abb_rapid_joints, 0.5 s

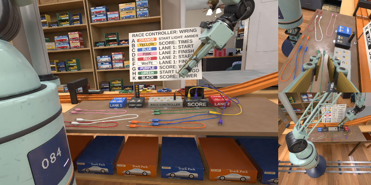R joints -36 50 92 20 77 18, 491 477 194, -67 -8 -74, -13 99 0, 20. Torso joints 200. Base. Camera 414 -307 303, -17 95 -25, 98 16 -7
MoveAbsJ [-36.3,50.4,91.9,19.8,77.1,17.5], vmax, fine, tool0;
g_MoveTo 19.8;
Set_torso [199.8];
Set_base [0.0,0.0,0.0];

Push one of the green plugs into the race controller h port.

MoveAbsJ [-34.3,56.9,85.5,21.8,90.4,15.6], vmax, fine, tool0;
Set_base [-0.1,0.1,0.0];
